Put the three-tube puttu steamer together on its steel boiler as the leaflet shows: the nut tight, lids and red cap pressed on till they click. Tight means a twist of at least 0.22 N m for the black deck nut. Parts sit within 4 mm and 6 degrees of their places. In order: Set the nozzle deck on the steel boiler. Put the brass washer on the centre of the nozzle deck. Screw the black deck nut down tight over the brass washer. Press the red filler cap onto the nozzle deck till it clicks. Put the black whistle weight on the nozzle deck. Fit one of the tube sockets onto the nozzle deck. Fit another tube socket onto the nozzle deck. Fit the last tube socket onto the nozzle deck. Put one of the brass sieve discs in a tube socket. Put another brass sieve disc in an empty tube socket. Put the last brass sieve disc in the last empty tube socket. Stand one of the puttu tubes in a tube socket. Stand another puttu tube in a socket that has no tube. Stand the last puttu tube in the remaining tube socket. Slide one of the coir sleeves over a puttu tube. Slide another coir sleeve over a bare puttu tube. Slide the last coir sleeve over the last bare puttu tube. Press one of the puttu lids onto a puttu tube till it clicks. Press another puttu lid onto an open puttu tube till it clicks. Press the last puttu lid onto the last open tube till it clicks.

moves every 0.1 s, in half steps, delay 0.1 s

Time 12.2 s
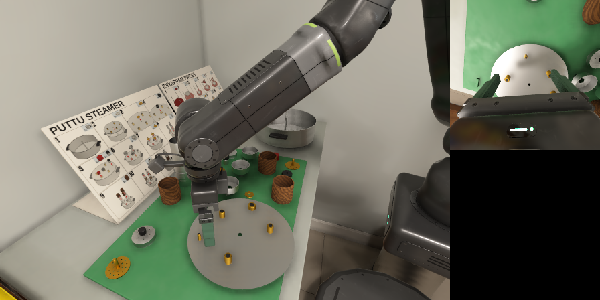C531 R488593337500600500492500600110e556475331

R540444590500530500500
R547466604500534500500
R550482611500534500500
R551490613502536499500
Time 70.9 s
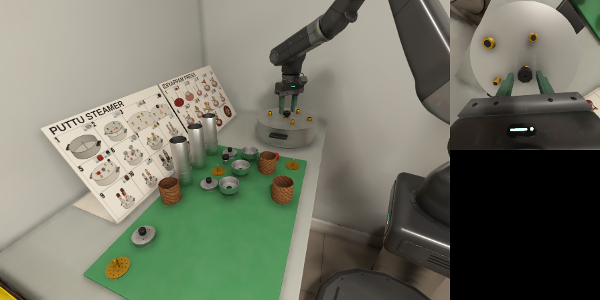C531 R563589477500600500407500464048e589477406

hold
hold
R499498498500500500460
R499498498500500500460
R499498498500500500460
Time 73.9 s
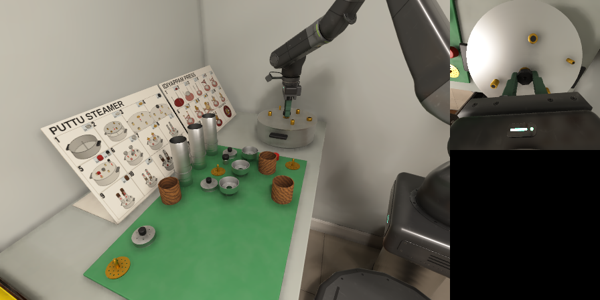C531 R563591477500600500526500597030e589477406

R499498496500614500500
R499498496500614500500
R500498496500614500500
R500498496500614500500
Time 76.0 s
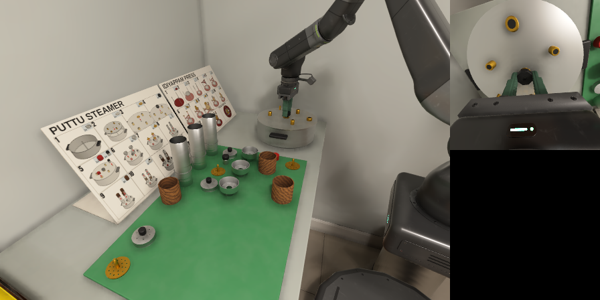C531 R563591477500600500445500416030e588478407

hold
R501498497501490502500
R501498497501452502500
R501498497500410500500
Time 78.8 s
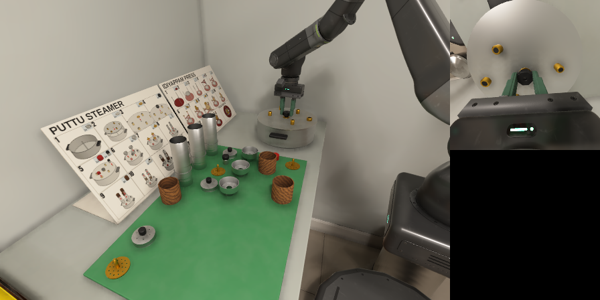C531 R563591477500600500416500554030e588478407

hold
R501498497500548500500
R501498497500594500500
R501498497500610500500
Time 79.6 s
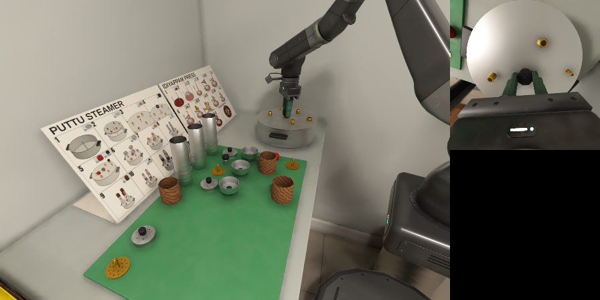C531 R563591477500600500500500600030e588478407

R502498495500610500500
R502498495500610500500
R502498495500612500500
R502498495500612500500
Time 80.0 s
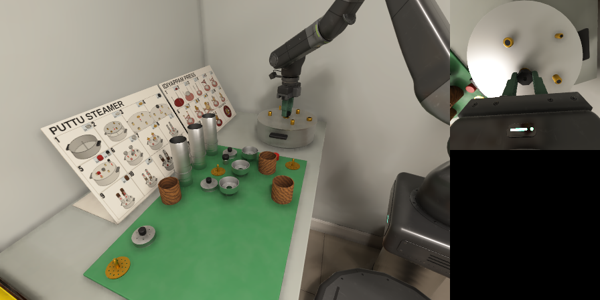C531 R563591477500600500568500573030e588478407

R500498496500612500500
R500498496500612500500
R500498496500612500500
R500498496500612500500
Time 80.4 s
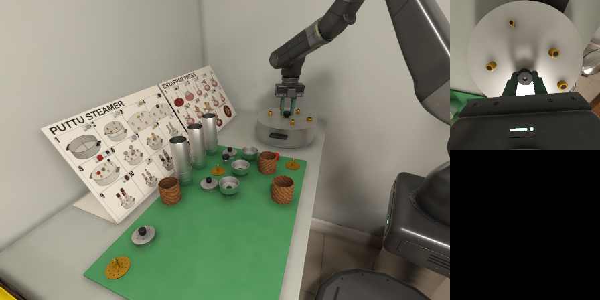C531 R563591478500600500599500485030e588478407

R500498494500612500500
R500498494500610500500
R500498496500610500500
R500498496500612500500
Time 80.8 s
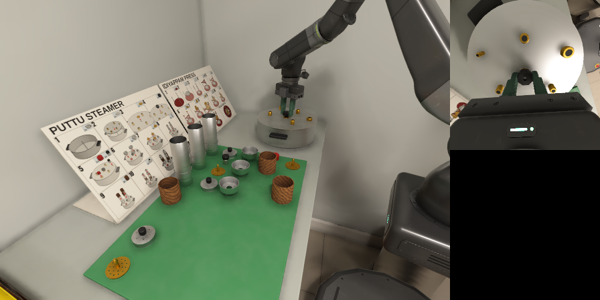C531 R563591477500600500562500422030e588478407

R500498496500612500500
R499498496500612500500
R499498496500604500500
R499498496500564500500
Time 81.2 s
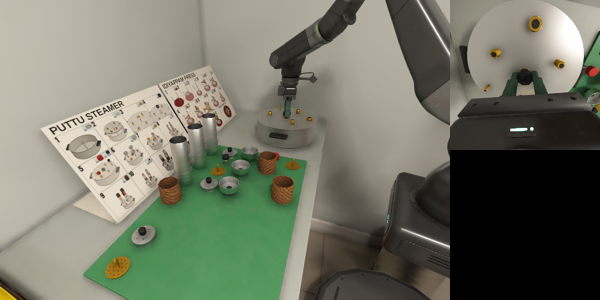C531 R563591477500600500471500404030e588478407

R499498496500522500500
hold
hold
R499498496500498500512
hold
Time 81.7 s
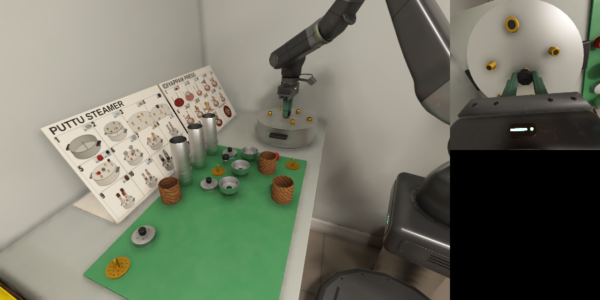C531 R563591477500600500445500416030e588478407

hold
hold
R501498497500492500500
R501498497500452500500
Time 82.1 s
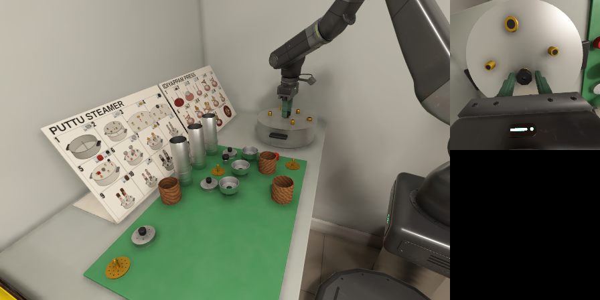C531 R563591477500600500446500416042e588478407

R501498497500410500500
R501498497500392500500
R501498497500390500500
R502498499501388502500
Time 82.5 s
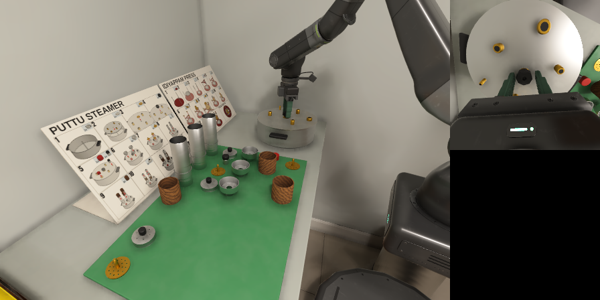C531 R563591477500600500510500401042e588478407

R500498500501388502500
R499498498500388500500
R499498496500388500500
R501498497500390500500
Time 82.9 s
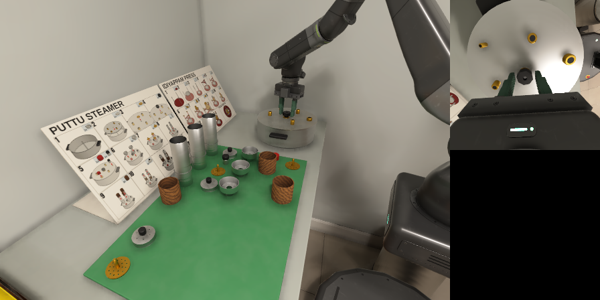C531 R563591477500600500582500443042e588478407

R501498497500390500500
R501498497500388500500
R501498497502388499500
R501498497502388499500
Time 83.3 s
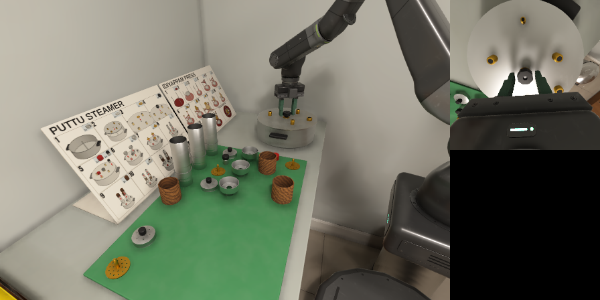C531 R563591477500600500597500524042e588478407

R499498498500388500500
R499500498500390500500
R501500497500390500500
R501498497500388500500
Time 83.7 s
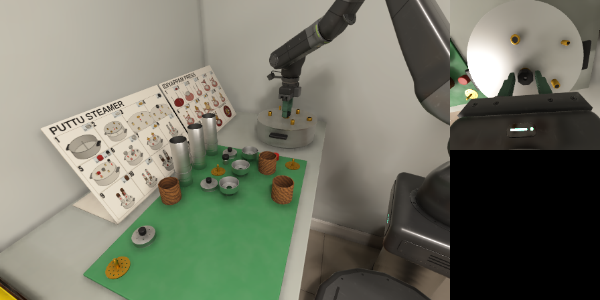C531 R563592477500600500545500589042e588478407

R501498497500388500500
R501498497500388500500
R501498497502388499500
R501498497502390499500
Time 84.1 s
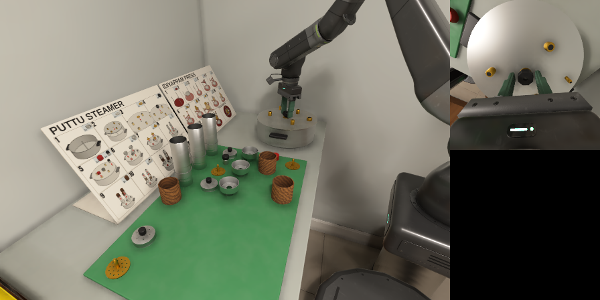C531 R563592477500600500462500592042e588478407

R499498498500398500460
R499498498500436500460
R501498497500478500460
hold
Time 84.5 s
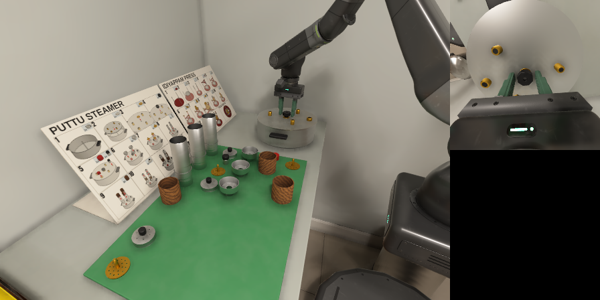C531 R563592477500600500417500556042e588478407

R501498497500500500469
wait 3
R501498497500546500500
R501498497500592500500
R501498497500606500500
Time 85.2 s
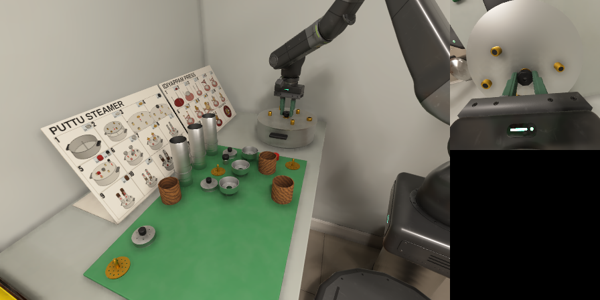C531 R563592477500600500419500558030e588478407

R501498497500606500500
R503498497500606500500
R503498497500606500500
R503498497500608500500
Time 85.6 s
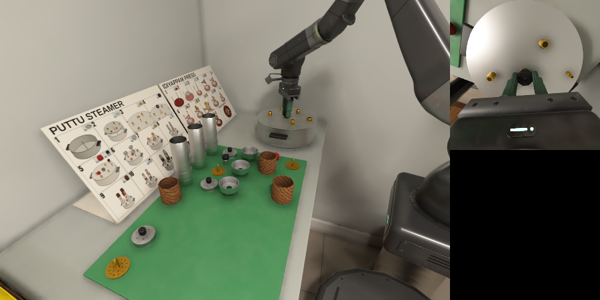C531 R563592477500600500496500600030e588478407

R502498495500608500500
R502498495500606500500
R502498495500606500500
R502498495500608500500
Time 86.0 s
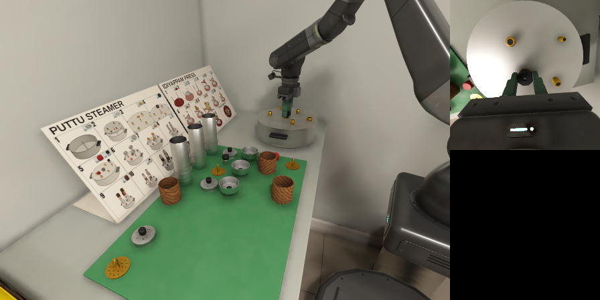C531 R563592478500600500570500571030e588478407

R502498495500608500500
R502498493500606500500
R502498493500606500500
R500498494500608500500
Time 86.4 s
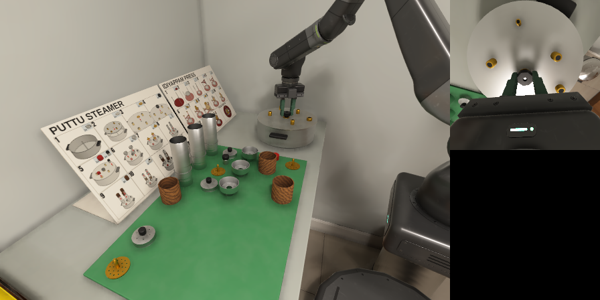C531 R563592478500600500600500497030e588478407

R500498494500608500500
R500498494500606500500
R500498494500606500500
R500498494500606500500
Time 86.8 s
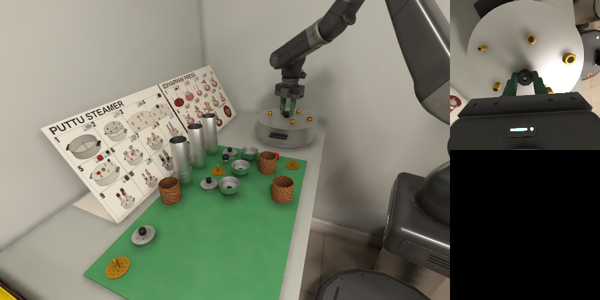C531 R563592478500600500573500432030e588478407

R498498494500606500500
R498498494500608500500
R499498496500600500500
R499498496500562500500
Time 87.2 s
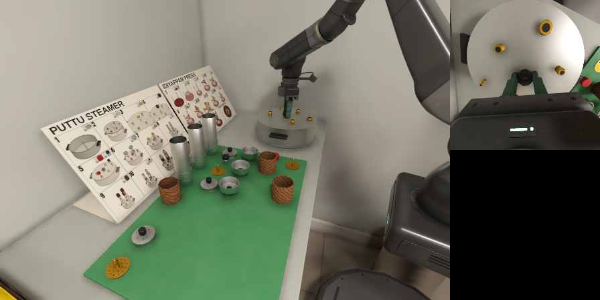C531 R563592477500600500490500400030e588478407

R499498496500524500500
hold
hold
R499498496500504500517
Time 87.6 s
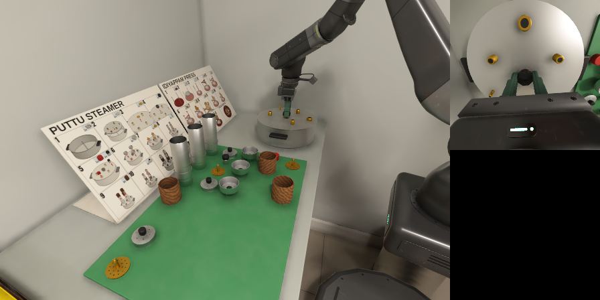C531 R563592477500600500464500407030e588478407

hold
hold
hold
R499494498
R499476498
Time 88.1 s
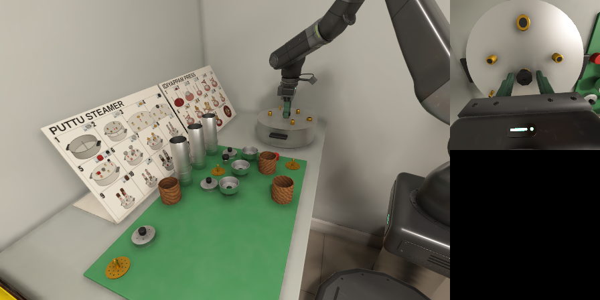C531 R563592477500600500463500407047e588478407

R500458496500498500500
R498450490500492500500
R492456480500484500500
R484478459500466500500
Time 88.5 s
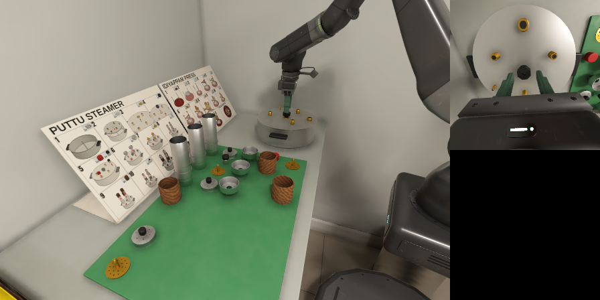C531 R563584476500600500465500406047e590475404

R476498439500450500500
R470512424500436500500
R467518416500428500500
R466522412500426500500
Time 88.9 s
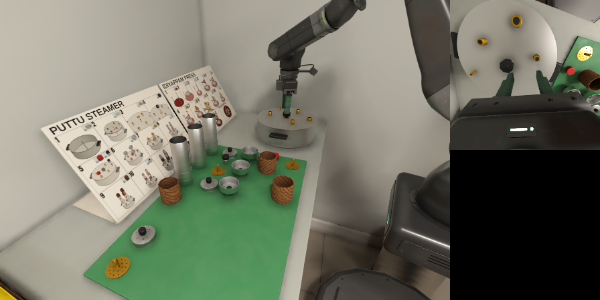C531 R559582467500600500494500400047e588470396

R466522412500426500500
R466520414500426500500
R466520414498426501500
R466524414498426501500
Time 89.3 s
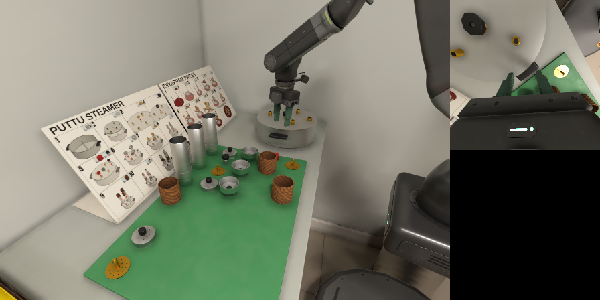C531 R550588446501600501555500417047e585466387

R469528420500430500500
R478538438500446500500
R486548458498464501500
R492546480498482501500
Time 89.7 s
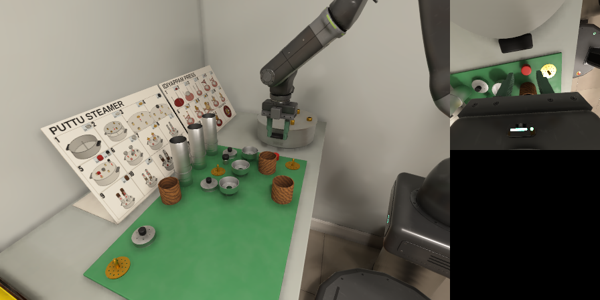C531 R543595429501600501589500454047e579466380

R497534493
R503516497
R504504499501500502500
R502498499
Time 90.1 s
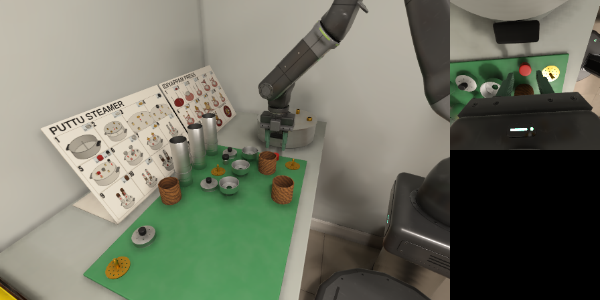C531 R542603426501600500592499462047e575470382

hold
hold
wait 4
R502512499
R502528499
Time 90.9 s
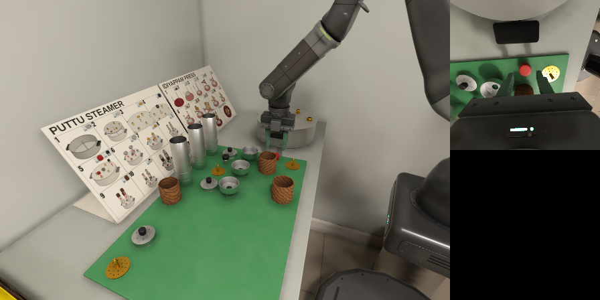C531 R542603426500600500592500462047e575470382

R502538499
R501538497
R501530497
R502520499
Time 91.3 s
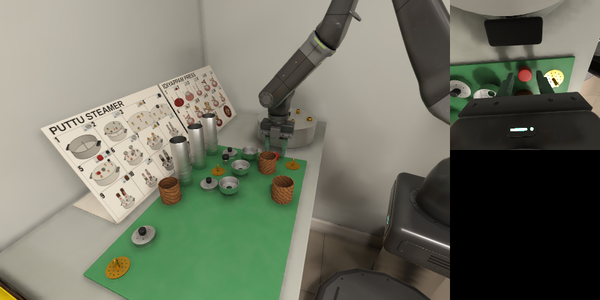C531 R542610426500600500592500462047e571474385

R502510499
hold
hold
R502498499500500500460
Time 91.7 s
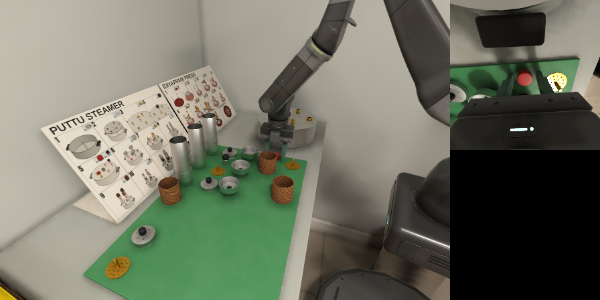C531 R542614426500600500592500462047e569476386

R502498499500500500460
R500498500500500500460
hold
R501498497500500500465
hold
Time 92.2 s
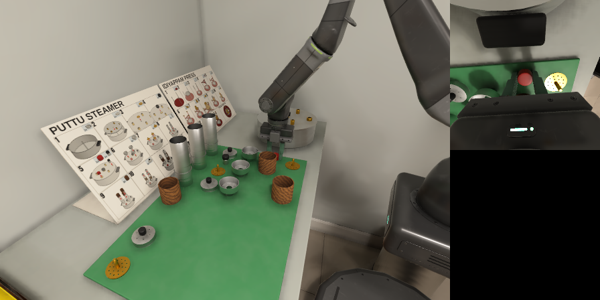C531 R542613426500600500592500462030e569476386

hold
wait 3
R502478499
R503450503500498500500
R513420510500488500500
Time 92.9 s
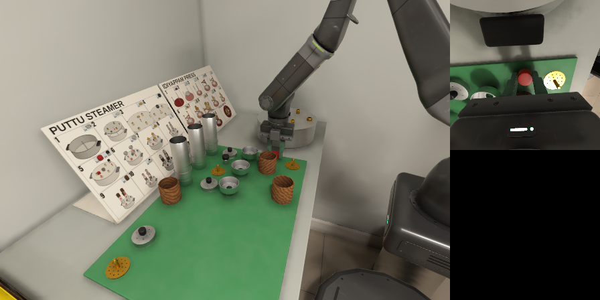C531 R542610426500600500593500462030e570474385

R523402519500476500500
R540406536500460500500
R557424553500442500500
R569450565500430500500
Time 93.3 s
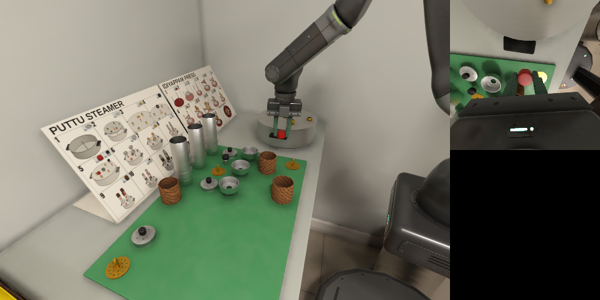C531 R549591432499600500599501486030e583464380

R573470570499424498500
R575484571501422497500
R575490571502422499500
R576492569502420499500
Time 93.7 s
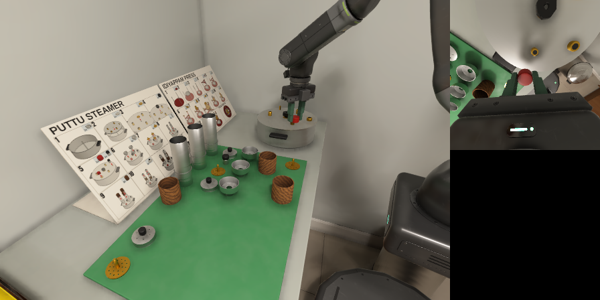C531 R563585446500600500594500535030e593462386

R574492568502422499500
R565494561502430499500
R556496551502440499500
R540500536502458499500
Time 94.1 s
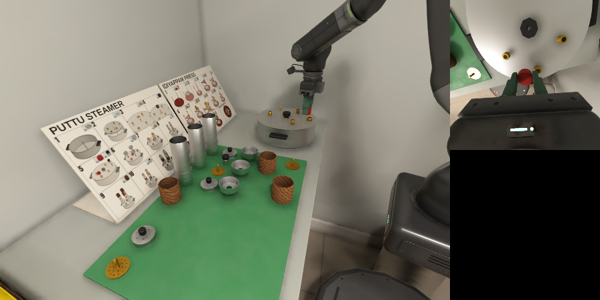C531 R580583463499600500554500584030e599464394

R523506519499476498500
R509504507499488498500
hold
R501498497
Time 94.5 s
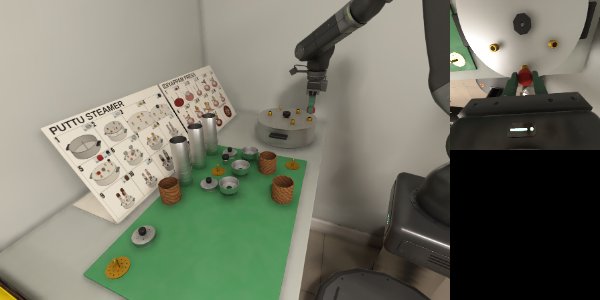C531 R584584467500600499539500592030e601466398

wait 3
R500498496
R500498494
hold
hold
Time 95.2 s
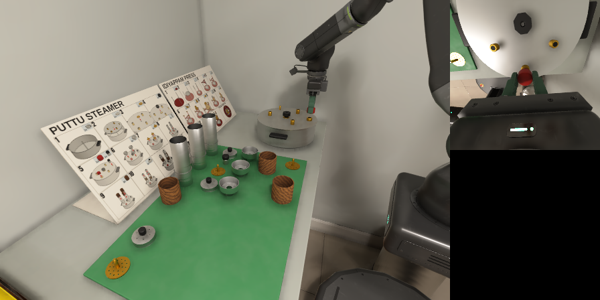C531 R584584467500600500539500592030e601466398

hold
R502512499
R502528499
R502530499
R499522498
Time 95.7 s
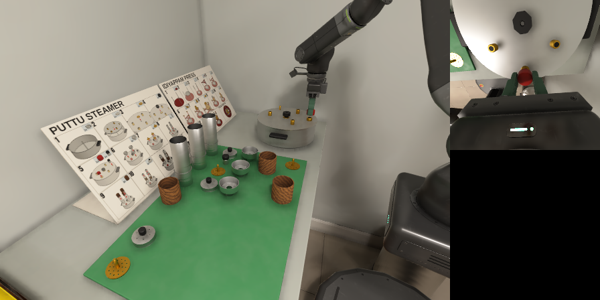C531 R585586467500600500539500592030e600467400

R501518497
R501520497
R501520497
R501518497
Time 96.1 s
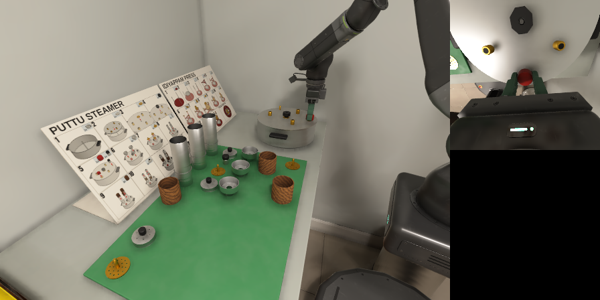C531 R585593467500600500539500592030e599470402

R501516497
R501514497500500500500
R501504497
R501496497
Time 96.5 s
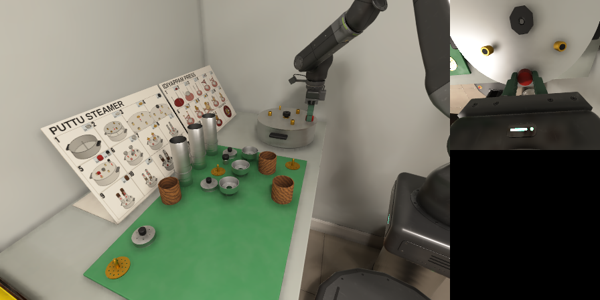C531 R584593467500600500539500592030e599470403

R501492497
hold
hold
R501496497
R501498497500500500515
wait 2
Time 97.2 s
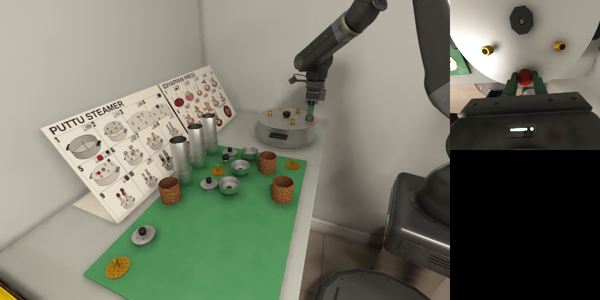C531 R584593467500600500539500592030e599470402

hold
hold
hold
R499494498
R501476497
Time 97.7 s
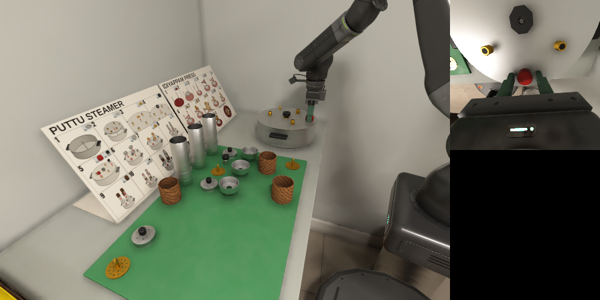C531 R585593467500600500539500592045e599470402

R499458496
R493450492501502502500
R480454486501504502500
R456472474501508504500
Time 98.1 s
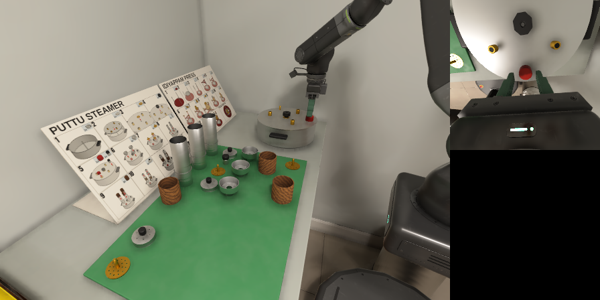C531 R584586467499600500540500592045e601466398

R432494464505512507500
R418506455506514509500
R410510451504514511500
R407510450504514511500
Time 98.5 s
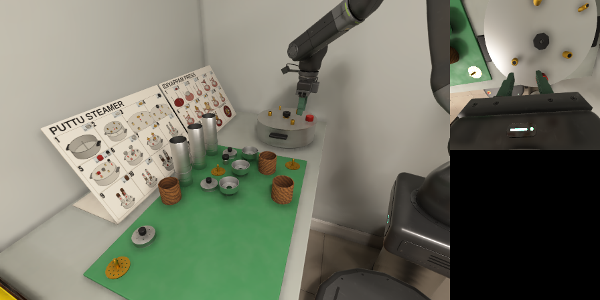C531 R570583460495600503547499588045e597464392

R408510452506516510500
R407510450506516510500
R407510450506516510500
R410510451508516510500
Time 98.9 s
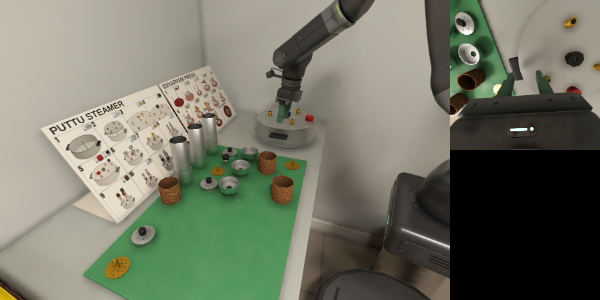C531 R549586449488599508558500582045e589464385

R410510451508514510497
R408510452508514510500
R409512454508516510500
R409512454508516510500
